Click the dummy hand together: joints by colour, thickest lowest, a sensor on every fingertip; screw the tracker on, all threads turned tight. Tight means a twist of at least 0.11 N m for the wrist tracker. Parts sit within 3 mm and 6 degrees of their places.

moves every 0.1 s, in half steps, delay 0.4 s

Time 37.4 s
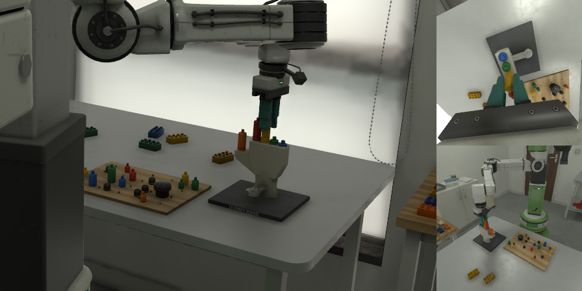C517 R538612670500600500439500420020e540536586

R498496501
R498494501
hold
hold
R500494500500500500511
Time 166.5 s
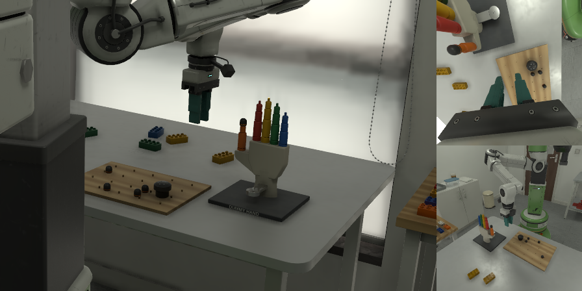C517 R491614671500600500445500417027e531524604

R436570485500496500500
R445560485500496500500
R454546488500496500500e482538522
R465534492e485526517
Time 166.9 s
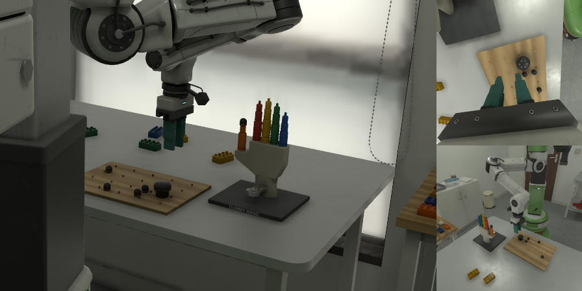C517 R476631667500600500448500415027e528536611

R478520495e490516510
Re495504507
R499500498
hold
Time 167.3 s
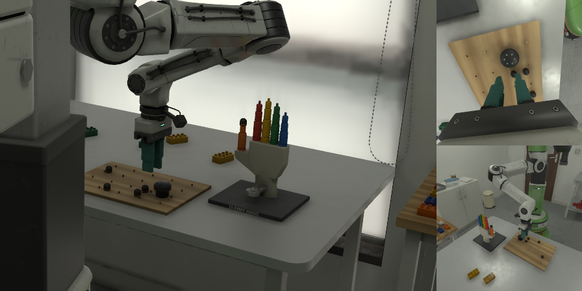C517 R465643664500600499450500413027e523545617

hold
hold
hold
hold
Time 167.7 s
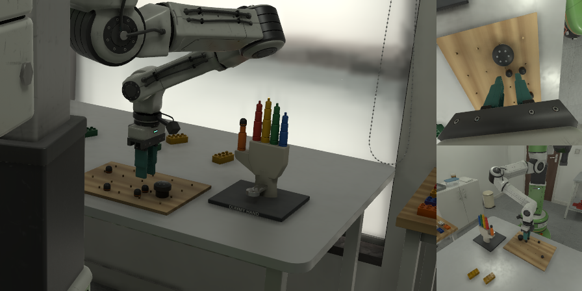C517 R463645664500600500450500413027e523545617

R502500499
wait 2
R500500500
hold
R500502500
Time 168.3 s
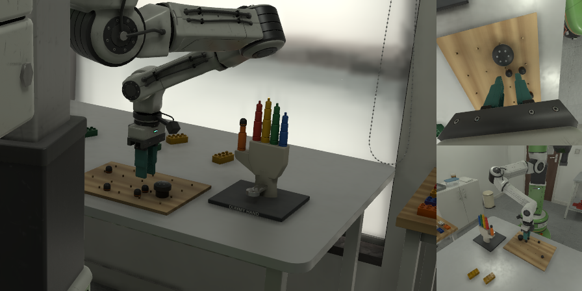C517 R464645664500600500450500413027e523545617

R500514500
R500528503501498502500
R500534503
R500532500
R499526498
R499518498
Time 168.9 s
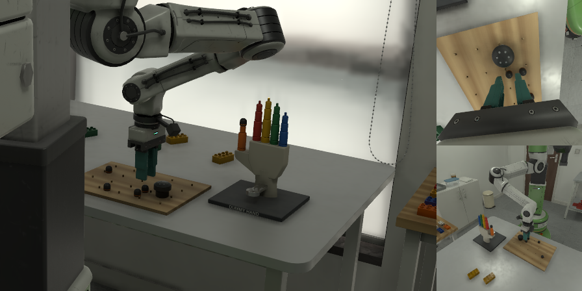C517 R464648664500600500451500413027e523548617

R500508500
hold
hold
R500500500502500499473
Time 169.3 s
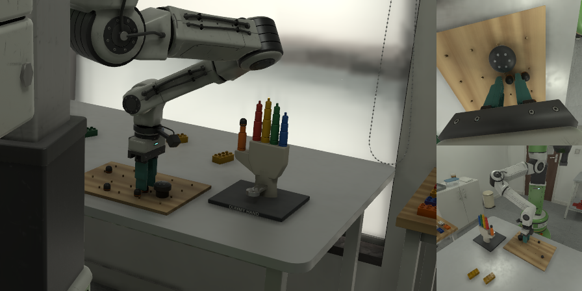C517 R463654664499600500451500413027e522552617

hold
hold
hold
hold
hold
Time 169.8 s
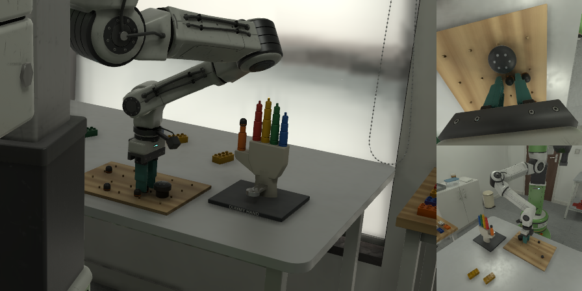C517 R464654664500600501451501413027e522552617

hold
hold
R500478500
R503456500
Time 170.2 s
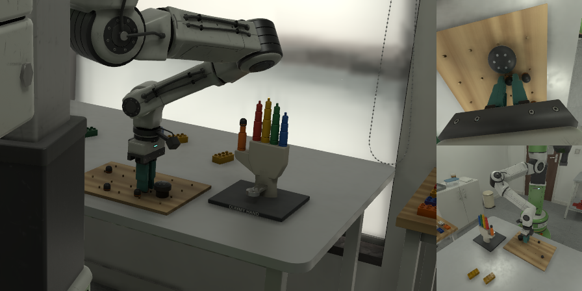C517 R464654664500600501451501413017e522552617

R513434500e512442493
R526420500498498501500e519430482
R544412500498496501500
R558412499
R570416500499496498500
